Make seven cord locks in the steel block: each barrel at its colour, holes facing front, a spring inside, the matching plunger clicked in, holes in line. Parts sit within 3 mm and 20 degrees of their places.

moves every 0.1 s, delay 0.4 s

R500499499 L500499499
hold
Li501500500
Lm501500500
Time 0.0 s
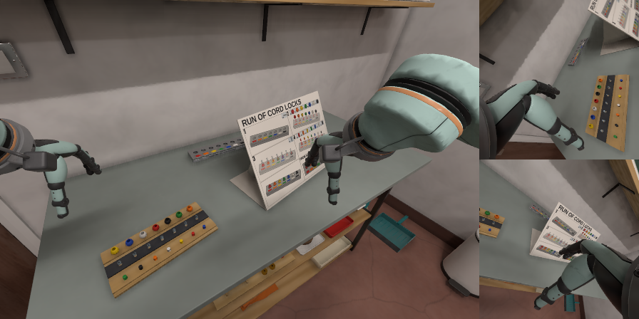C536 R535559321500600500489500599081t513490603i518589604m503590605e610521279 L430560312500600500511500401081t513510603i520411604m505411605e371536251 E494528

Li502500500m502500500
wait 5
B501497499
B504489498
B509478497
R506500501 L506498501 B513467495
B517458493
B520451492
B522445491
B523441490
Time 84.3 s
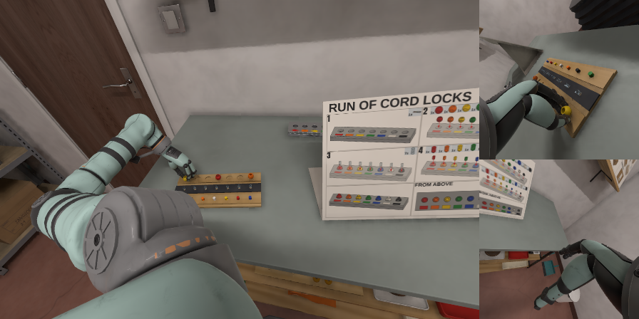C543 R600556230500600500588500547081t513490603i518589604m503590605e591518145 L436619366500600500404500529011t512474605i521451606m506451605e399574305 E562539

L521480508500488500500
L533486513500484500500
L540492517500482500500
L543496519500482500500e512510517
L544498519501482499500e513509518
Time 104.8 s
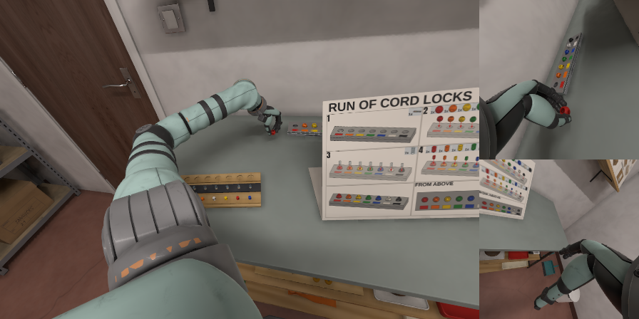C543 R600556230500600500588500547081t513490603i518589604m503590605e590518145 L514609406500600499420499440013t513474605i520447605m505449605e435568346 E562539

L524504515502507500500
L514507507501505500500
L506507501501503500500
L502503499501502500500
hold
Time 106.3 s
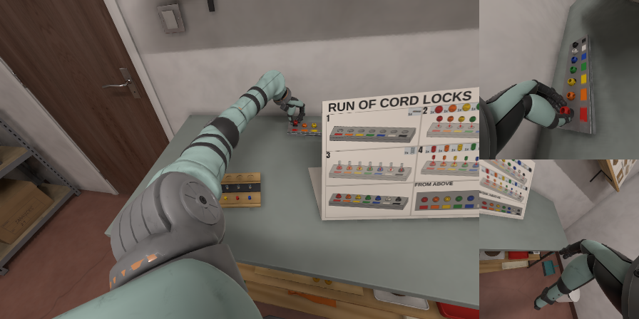C543 R600556230500600500588500547081t513490603i518589604m503590605e590518144 L536616423500600501411500455013t513474605i520447605m505449605e475572353 E562539

Lt500499500i500501500
Lt500501500i500501500
Li500499500m500499500
Lt500502500i500498500m500498500
Lt500503500i500497500m500497500
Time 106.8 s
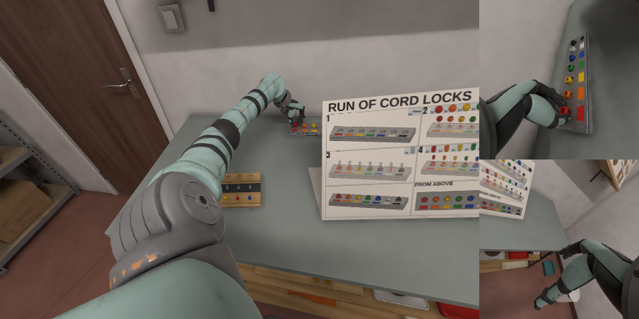C543 R600556230500600500588500547081t513490603i518589604m503590605e590518144 L536617423500600501411500455013t513473605i520447605m505449605e476573352 E562539

Lt500504500i500497500m500496500
Lt500504500i500499500
hold
L499495499t500502500i500501500
L499488499
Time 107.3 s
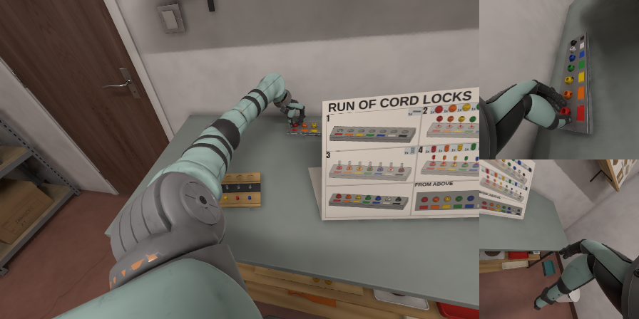C543 R600556230500600500588500547081t513490603i518589604m503590605e590518144 L536617423500600501411500455017t512475605i520445605m505447605e476572352 E562539

L494481495
L485477488t500499500
L472480481
L461487474499500500500i500499500
L455493470
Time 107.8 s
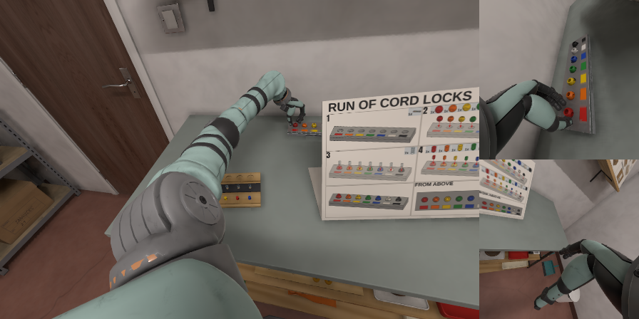C543 R600556230500600500588500547081t513490603i518589604m503590605e590518144 L535613422500600501411500455022t512479605i520445605m505444605e473571353 E562539

L454497468t500499500
L454498467e445494481
L454499467e450498477
L454499468e454501474
L454499469
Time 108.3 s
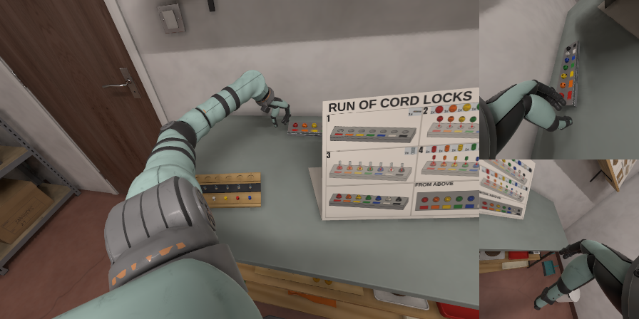C543 R600556230500600500588500547081t513490603i518589604m503590605e590518144 L515607409500600501411501455021t512478605i520444605m505444605e442569348 E562539

L454499469
L453498468
L453498468
L453498469
L454499469
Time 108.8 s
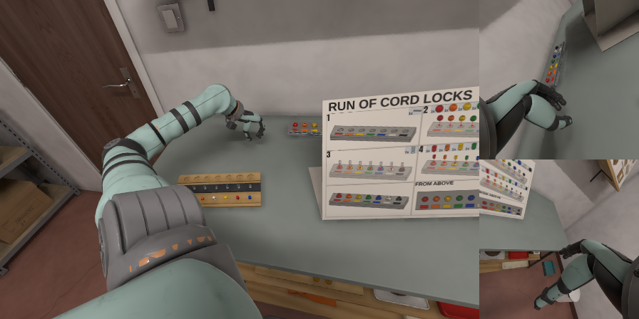C543 R600555230500600500588500547081t513490603i518589604m503590605e590518145 L493607394500600501411501455020t512477605i520444605m505444605e421569336 E562539

L454499469
L453499469e479504454
L453499469
L453499469e487506452
L453500469e493511453
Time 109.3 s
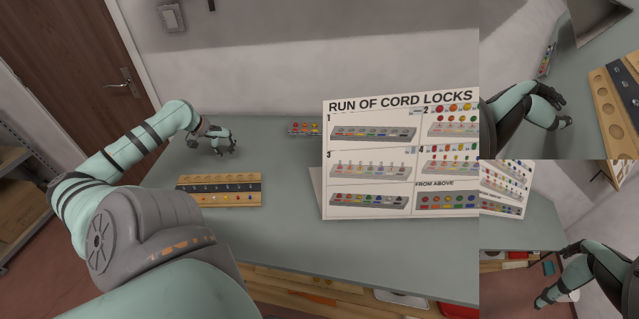C543 R600555230500600500588500547081t513490603i518589604m503590605e591518145 L468607377500600501411501455020t512477605i520444605m505444605e402571314 E562539

L458504471e496508457
L465509476e502514465
L475514484e507520476
L488516492e507516488
L496511497e505510496
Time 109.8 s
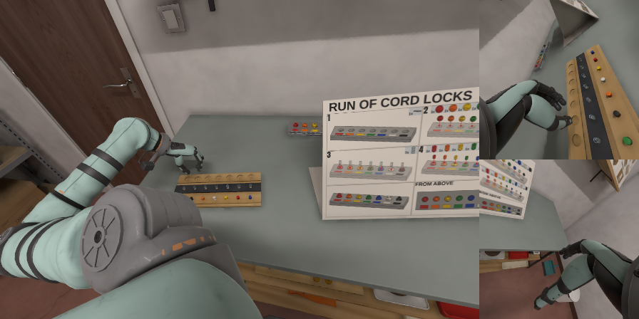C543 R600556230500600500588500547081t513490603i518589604m503590605e591518145 L442608359500600501411501455020t512477605i520444605m505444605e394576284 E562539

L499504499e502504499
hold
hold
L500503500t500496500i500503500m500503500
L500508500t500498500i500501500m500501500
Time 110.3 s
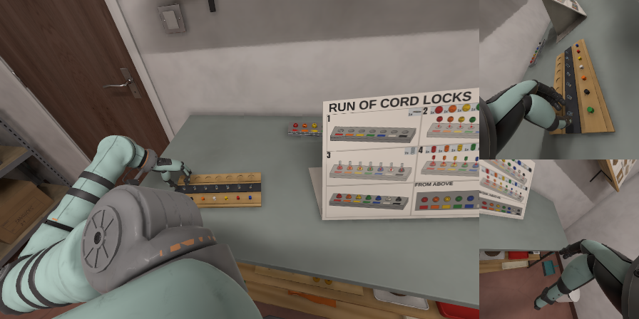C543 R600556230500600500588500547081t513490603i518589604m503590605e591518145 L435615354500600500411500455020t512477605i520444605m505444605e397583277 E562539

L499509500t500498500i500501500m500501500
L499507500t500498500i500501500m500501500
hold
Li500502500m500502500
L500499499i500502500
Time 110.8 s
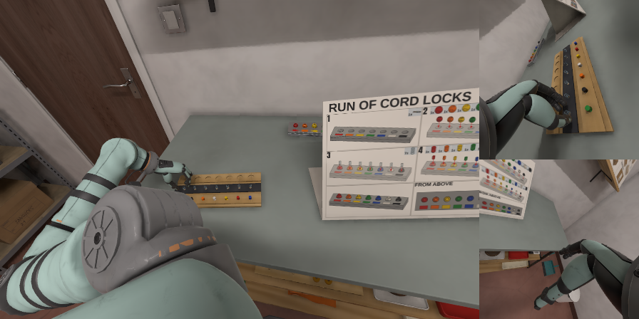C543 R600556230500600500588500547081t513490603i518589604m503590605e591518145 L435618355500600500411500455017t513475605i520445605m505446605e398585277 E562539

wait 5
L499499500
Lt500500499
hold
hold
Lt500496500i500505500m500505500
Lt500497501
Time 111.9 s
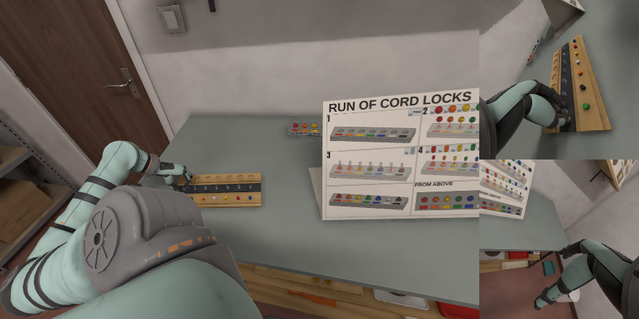C543 R600556230500600500588500547081t513490603i518589604m503590605e591518145 L435619355500600500411500455012t513473604i520448605m505448605e399586277 E562539

Lt500497501i500506500m500505500
Lt500496500i500506500m500506500
Lt500494500i500506500m500505500
Lt500494500m500504500
Lt500499499i499502499m500500499
Lt500499499
hold
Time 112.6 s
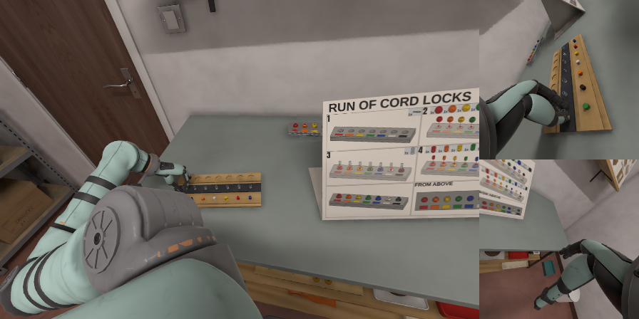C543 R600556230500600500588500547081t513490603i518589604m503590605e591518145 L435619355500600500411500455003t513470605i520454606m505454606e399586277 E562539

hold
L500498500
L500497500
L500492499
L500486499
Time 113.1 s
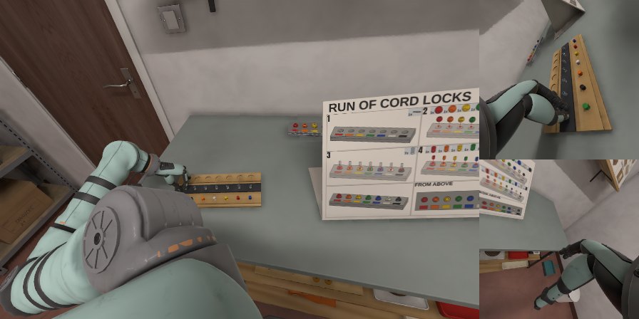C543 R600556230500600500588500547081t513490603i518589604m503590605e591518145 L435619355500600500411500455000t513468605i520456606m505456605e399586277 E562539

L504480502500499499500
L511474508
L519474515
L526480520e500492532
L525488519
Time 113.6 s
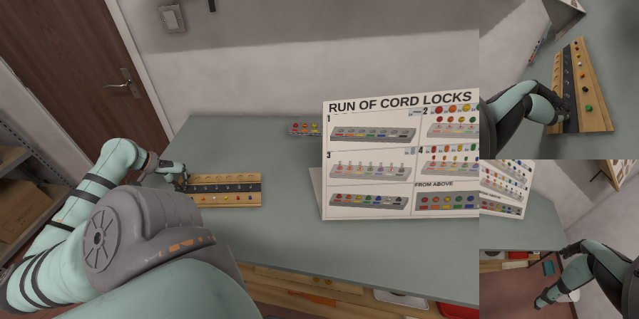C543 R600556230500600500588500547081t513490603i518589604m503590605e591518145 L435616355500600500411500455000t512468605i520456606m505456605e398583277 E562539

L519493514
L511496508
hold
hold
hold
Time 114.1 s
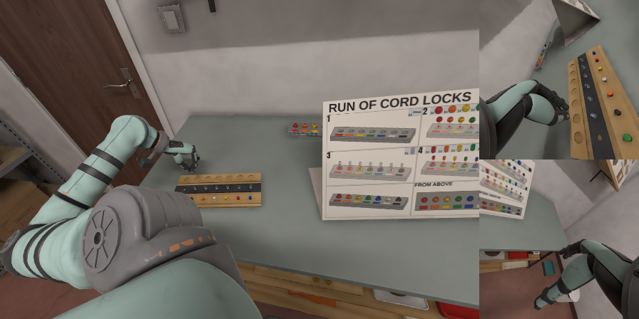C543 R600556230500600500588500547081t513490603i518589604m503590605e591518145 L447606364500600500411500454000t512468605i520456606m505456605e396577292 E562539

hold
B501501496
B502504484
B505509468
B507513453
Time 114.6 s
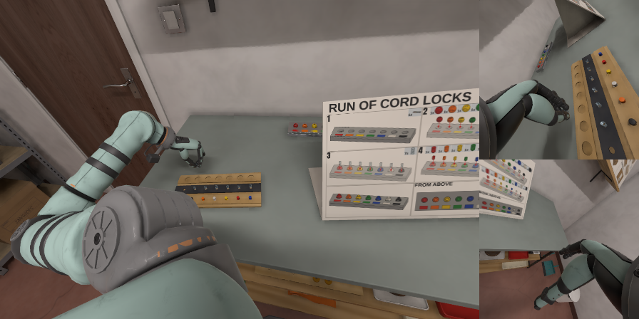C543 R600556230500600500588500547081t513490603i518589604m503590605e591518145 L449605366501600500411500454000t512468605i520456606m505456605e397577294 E562539

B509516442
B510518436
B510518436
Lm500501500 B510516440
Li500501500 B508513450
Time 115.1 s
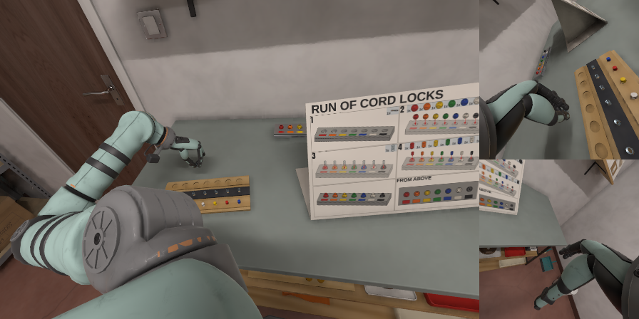C543 R600556230500600500588500547081t513490603i518589604m503590605e589518144 L449605366501600500411501454000t512468605i520456606m505456605e398578297 E562539

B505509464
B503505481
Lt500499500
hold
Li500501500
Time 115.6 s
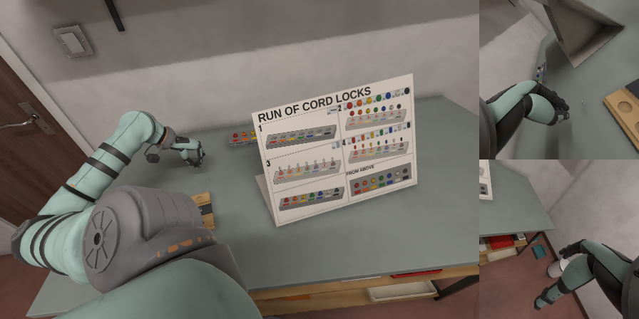C543 R600556230500600500588500548081t513490603i518589604m503590605e591518144 L449606365500600500411500454000t513467604i520457605m505456605e397577293 E562539

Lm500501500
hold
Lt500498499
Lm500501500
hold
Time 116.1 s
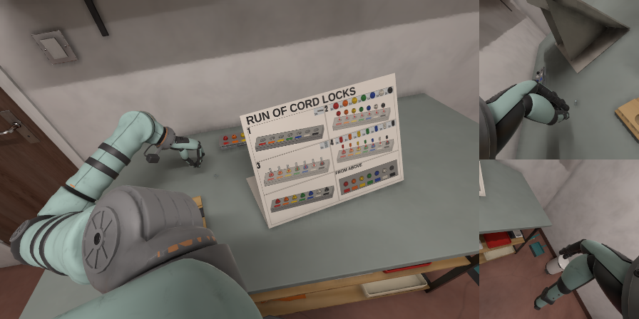C543 R600556230500600500588500547081t513490603i518589604m503590605e591518145 L449605366501600500411501454000t513467605i520457606m505457605e397577294 E562539

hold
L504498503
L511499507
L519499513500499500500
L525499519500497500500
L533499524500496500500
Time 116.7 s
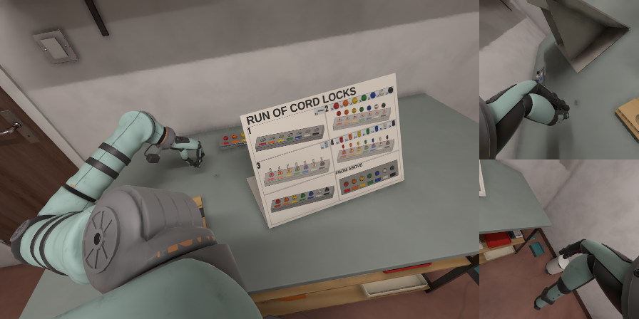C543 R600556230500600500588500547081t513490603i518589604m503590605e591518145 L450605366501600500411501454000t513466604i520458606m505458605e397577295 E562539

L538499528501495500500e519503538
L540499530501494500500e523503539
L541499530501494500500e525500539
L541499529501494500500
L542499529501494500500
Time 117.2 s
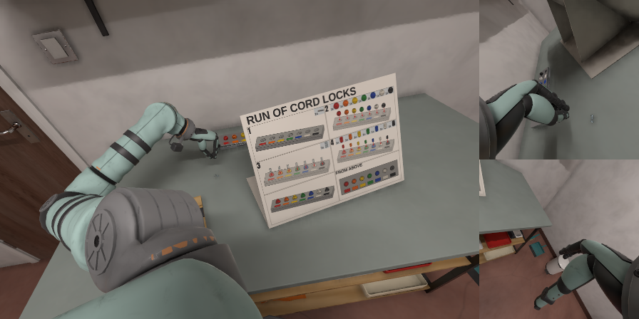C543 R600556230500600500588500547081t513490603i518589604m503590605e591518145 L463606376500600499413500451000t513466604i520458606m505458605e401577306 E562539

L541499530501495500500
L541499530502495499500
L541499530502494499500e538499529
L541498529501494499500
L541498529501494499500
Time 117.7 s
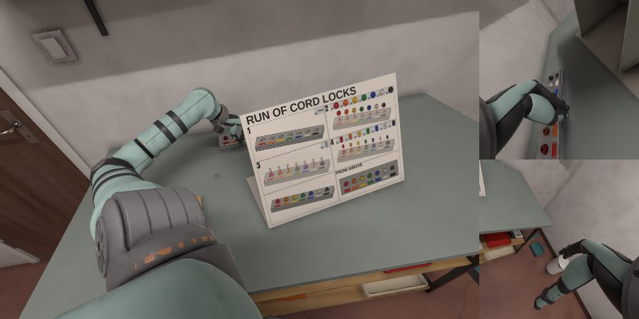C543 R600556230500600500588500547081t513490603i518589604m503590605e591518145 L488607395499600499419499441000t513466604i520458606m505458605e418574332 E562539

L540499529501494500500
L536499525501495500500
L529499520502495500500
L519501513502495499500
L511502506501496499500
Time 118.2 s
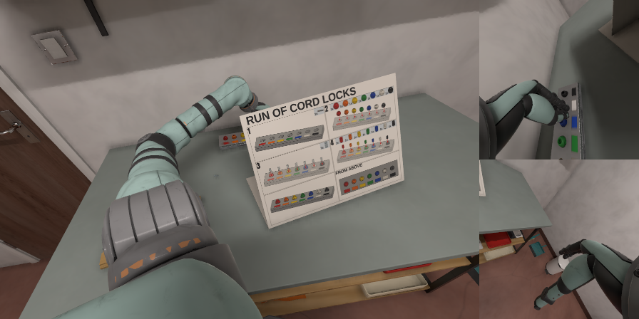C543 R600556230500600500588500547081t513490603i518589604m503590605e591518145 L508608411500600499426499433000t513466604i520458606m505458605e436573344 E562539

L504502502
hold
hold
L500498498
Lt500499500
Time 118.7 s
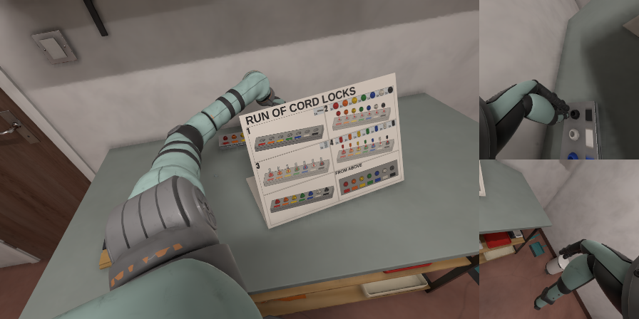C543 R600556230500600500588500547081t513490603i518589604m503590605e590518144 L519609419500600499431499427000t513466604i520458606m505458605e452573350 E562539

Lt500503501i501494501m500503498
Lt500517503i501479503m499509487
Lt500526502i497464501m499510472
Lt501533500i494460498m500504465
Lt501527497i495474497m501497473
Lt500520496i495483495
Li497492497
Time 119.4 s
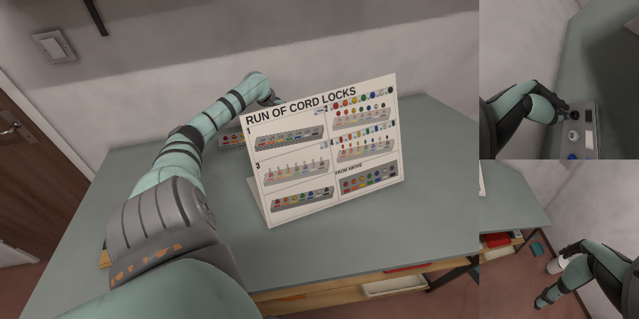C543 R600556230500600500588500547081t513490603i518589604m503590605e590518145 L519609420500600500431500427007t512475606i521448608m504465597e453573350 E562539

Lm500499498
hold
Lt500492500i499510499
Lt500487496i500517491
Lt500485489i500516487
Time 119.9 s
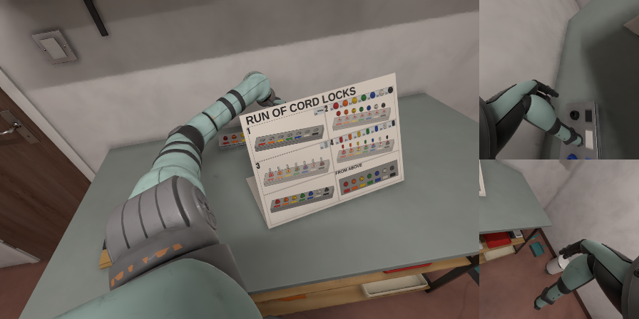C543 R600556230500600500588500547081t513490603i518589604m503590605e590518144 L519609420500600500431500427059t513509604i513412604m505464564e453573350 E562539

Lt500487487i501511489
Lt501489491i501510495
Lt501489496i501510499
Lt501490499i501512500
Lt501489499i501505500
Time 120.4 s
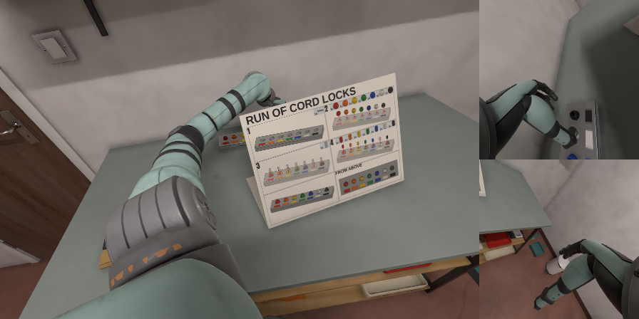C543 R600556230500600500588500547081t513490603i518589604m503590605e590518144 L519609420500600500431500427035t513495597i513430594m505464563e453573350 E562539

Li501505500
Li500504500
Lt500502500i500502499
Lt499506500i500502500m500500499
Lt500499500i500501500m500499500
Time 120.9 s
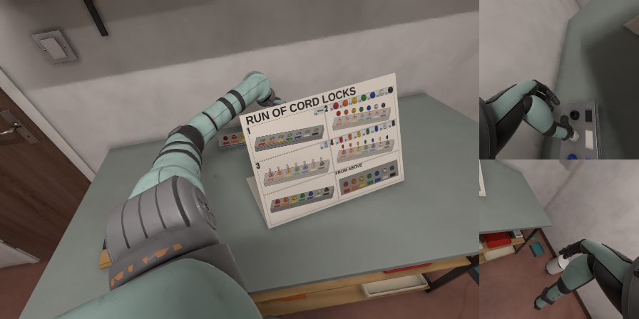C543 R600556230500600500588500547081t513490603i518589604m503590605e590518144 L519609420500600500431500427011t514477591i515443592m505464563e453573350 E562539

hold
Lm500500501
Lt500501500i500501500
Lm500500499
Lt500501500m500500499
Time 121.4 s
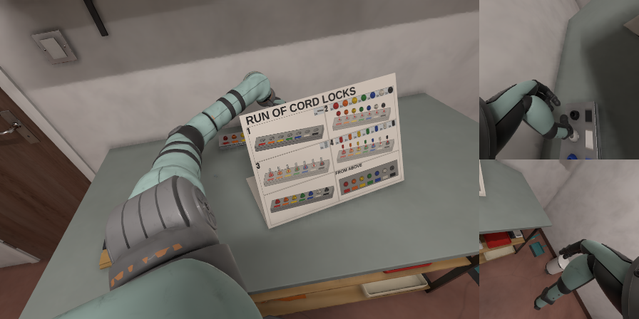C543 R600556230500600500588500547081t513490603i518589604m503590605e590518144 L519609420500600500431500427010t514477591i515446592m505463562e453573350 E562539

L497497497
L492496494t500499500
L484496489500499500500m500500499
L475497483500497500500t500498500m500500501
L467498476500496500500e461498486
L460498471500494500500e456499481
L456498469500493500500t500499500e454498477
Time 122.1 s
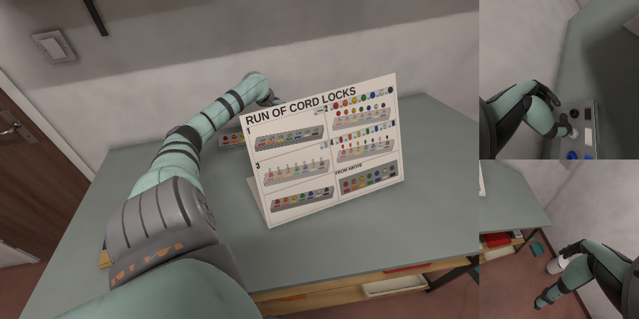C543 R600556230500600500588500547081t513490603i518589604m503590605e590518144 L517609418500600500432500427009t514477591i515447592m505464562e447573349 E562539

L456500468499493500500e457499474
L456499469499493501500e460502470
L455498469499493501500
L455499468499493500500
L454499468499493500500
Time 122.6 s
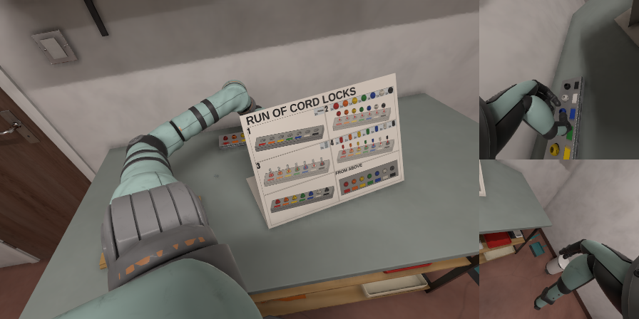C543 R600556230500600500588500547081t513490603i518589604m503590605e591518145 L497608404501600501439501420007t514475591i515447592m505464562e423572337 E562539

L455499469499493501500
L455500469499493501500
L459502471499493501500e479504458
L465506475499492500500
L475510483499493500500
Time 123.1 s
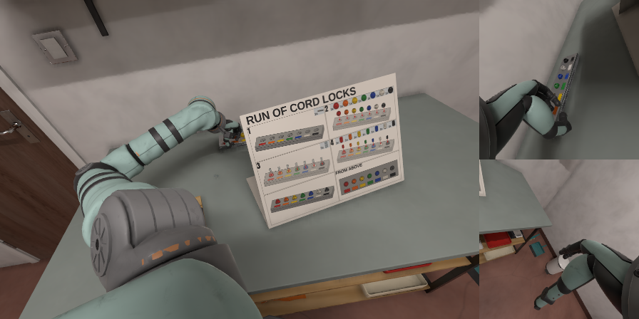C543 R600556230500600500588500547081t513490603i518589604m503590605e591518145 L476609389501600501449501414007t514475591i515447592m505464562e408574321 E562539

L487513491500495501500
L496510497500497501500
L499504499
hold
hold
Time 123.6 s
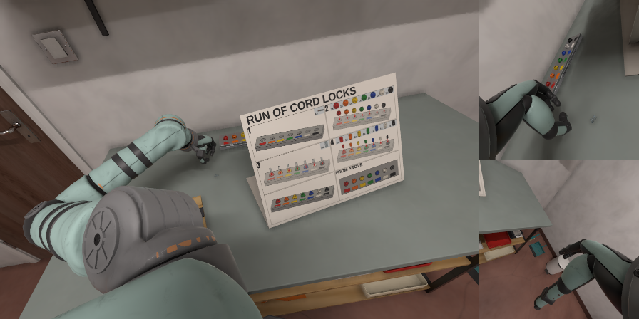C543 R600556230500600500588500547081t513490603i518589604m503590605e591518145 L456612375500600501462501407007t514475591i515447592m505464562e398577298 E562539

hold
hold
L502503496500497499500
L505508493500494499500
L506511491500493500500
L507513489500494500500
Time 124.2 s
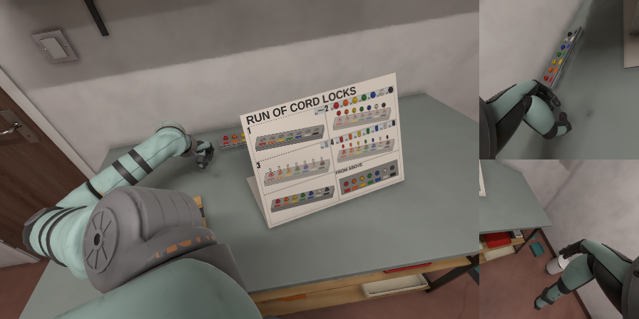C543 R600556230500600500588500547081t513490603i518589604m503590605e591518145 L455615375499600500464500407007t514475591i515447592m505464562e398578298 E562539

L507512490500495500500
L505509492500496500500
L502504495
L500501498
hold
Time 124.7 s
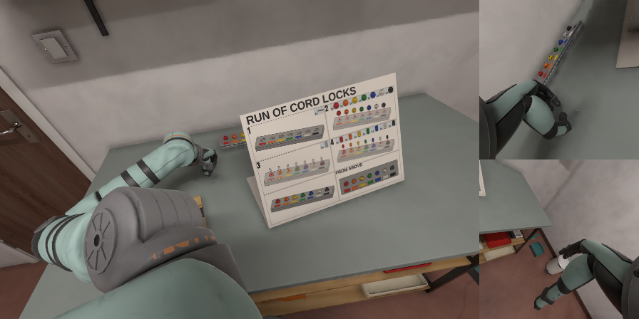C543 R600556230500600500588500547081t513490603i518589604m503590605e591518145 L458621371500600500474500403007t514475591i515447592m505464562e399583296 E562539

hold
L499502499
L499505499
L499506499
L499505499
L500502499
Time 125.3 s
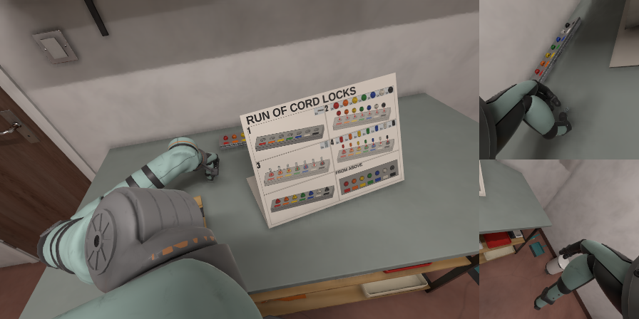C543 R600556230500600500588500547081t513490603i518589604m503590605e591518145 L459623369500600500476500403007t514475591i515447592m505464562e401585295 E562539

L499500499499499500500
L499500499i500499501
L499500499500500500500
hold
hold
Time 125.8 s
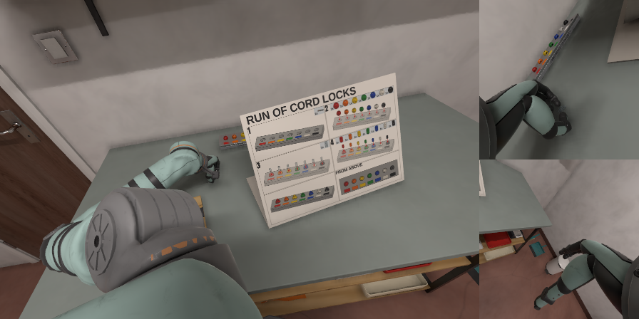C543 R600556230500600500588500547081t513490603i518589604m503590605e591518145 L459626369500600500476500403007t514475590i515447591m505464562e401587294 E562539

Lt501498500i500502501
Lt500496500i500504501
hold
Lt500497500i500505500
Lt500498500i500504500
Lt500498500i500504501
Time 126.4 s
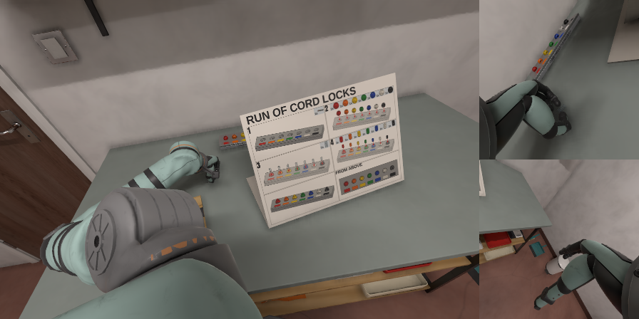C543 R600556230500600500588500547081t513490603i518589604m503590605e591518145 L459626369500600500477500403005t515474590i515448591m505464562e401587294 E562539

Lt500497500i500504501
Lt500500499i500501500
Lt500499498i500501498m500500498
Lm500500497
Lt501497499i501503499
Li500503500m500500497
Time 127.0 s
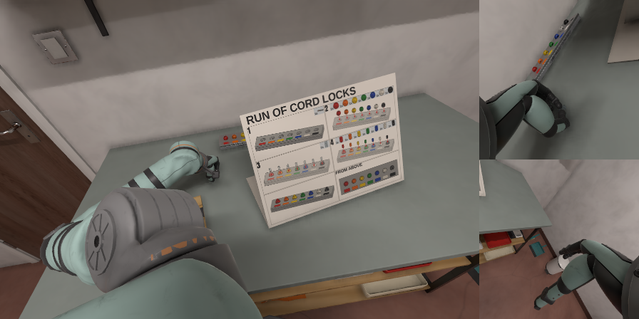C543 R600556230500600500588500547081t513490603i518589604m503590605e591518145 L459626370500600500477500403000t514470591i516454592m505464562e401587294 E562539

hold
Lm500500497
hold
hold
L499498499
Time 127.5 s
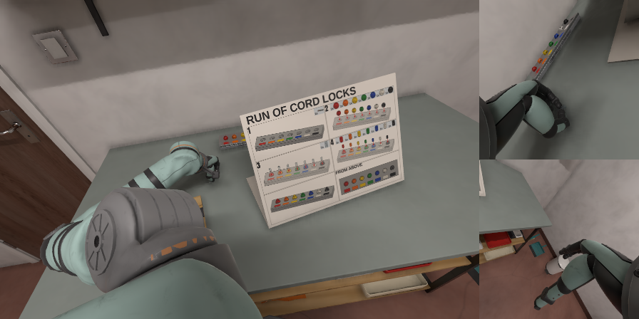C543 R600556230500600500588500547081t513490603i518589604m503590605e591518145 L459626369500600500477500403000t515470590i516454591m505464559e401587294 E562539

L499496499t500498500i500502500
L500493499
L500490499m500500501
L499489499
L499490499
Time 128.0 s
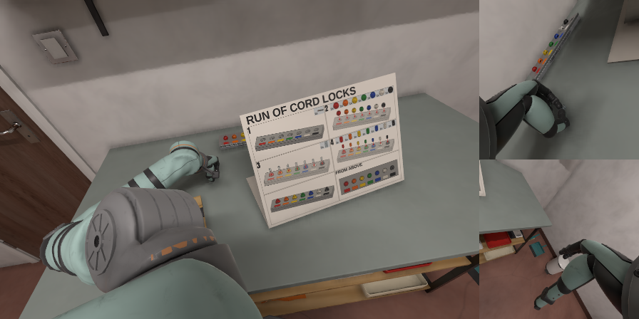C543 R600556230500600500588500547081t513490603i518589604m503590605e591518145 L459626369500600500477500403000t515469590i516454591m505464556e401587294 E562539

L499493499
hold
hold
Lm500500501
L500497499
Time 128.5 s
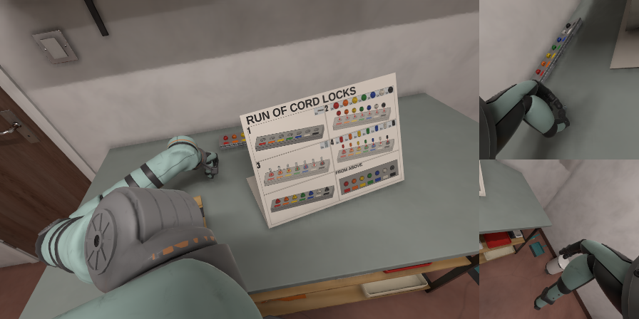C543 R600556230500600500588500547081t513490603i518589604m503590605e591518145 L459622369500600500477500403000t515469591i516454592m505464557e400584295 E562539

L500492499
L499486500
L499478503
L500474507500499500500
L501476515e502488520
L502480523500499500500
L503487528500498500500
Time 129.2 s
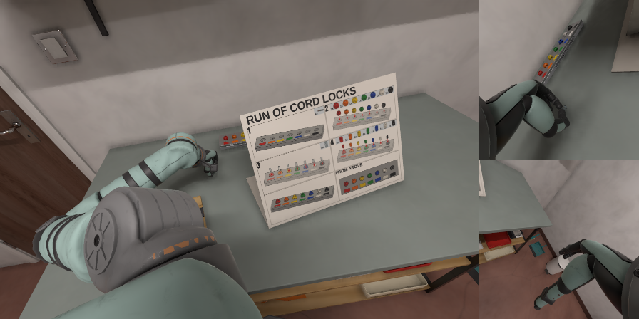C543 R600556230500600500588500547081t513490603i518589604m503590605e591518145 L459619369500600500477500403000t515469591i516454592m505464558e399582296 E562539

L504493530501498500500
L503496530501498500500
L503497530501498500500
L503498530
L503498530501498500500
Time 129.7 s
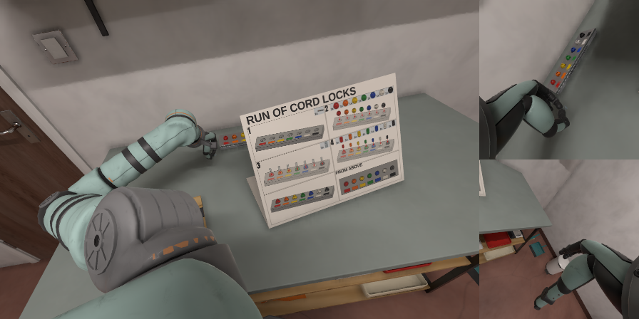C543 R600556230500600500588500547081t513490603i518589604m503590605e591518145 L461608381500600499479499402000t515469590i516454592m505464558e402575310 E562539

L503498530
L504498530501499500500
L504499529501498500500
L503499528
L502498522501499500500
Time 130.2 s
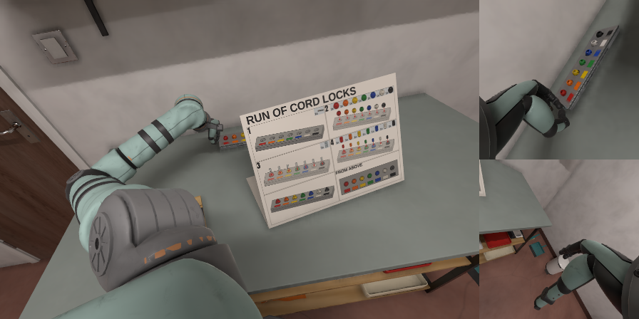C543 R600556230500600500588500547081t513490603i518589604m503590605e591518145 L462608397500600499482499402000t515469590i516454592m505464558e408574320 E562539

L501498514501499501500
L501499506502499505500
L501499501503500509500
L502499499503500513500
L502500498503500516500e508493509
